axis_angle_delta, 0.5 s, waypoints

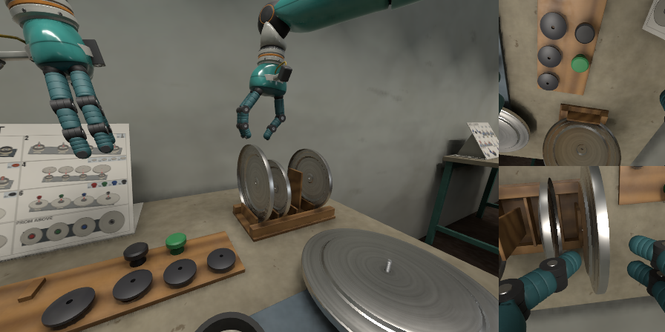R 580 -247 236, -1 9 -100, 2 100 9, 38, tips 0 -9 145, 12 46 147, -12 46 146. L 541 59 235, 1 -20 -98, 99 13 -1, 126, tips 0 75 145, 12 -74 147, -12 -74 147. Base. Head -24 14. Camera 193 -38 262, 89 -39 -24, -40 -92 0

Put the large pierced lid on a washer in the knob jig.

right position: 0.7 -0.3 -1.5; gripper: 3.8; thumb: 0.0 0.0 0.0; index: 0.0 0.0 0.0; middle: 0.0 0.0 0.0
left position: 0.0 0.0 0.0; thumb: 0.0 0.1 0.0; index: 0.0 0.0 0.0; middle: 0.0 0.0 0.0
base: 0.0 0.0 0.0
head: 0.1 0.0
